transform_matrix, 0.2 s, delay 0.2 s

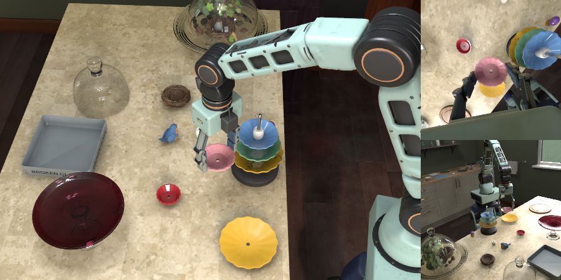R 473 -120 184, -1 0 -100, -59 -81 1, 79. Base. Camera 304 623 1143, 16 -62 -77, -97 -24 0
matrix: 0.806 -0.592 -0.008 0.473 -0.592 -0.806 -0.002 -0.120 -0.005 0.007 -1.000 0.184; gripper: 0.079
base: 0.000 0.000 0.000

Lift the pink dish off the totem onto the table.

matrix: 0.806 -0.592 -0.001 0.485 -0.592 -0.806 -0.001 -0.102 0.000 0.001 -1.000 0.089; gripper: 0.073
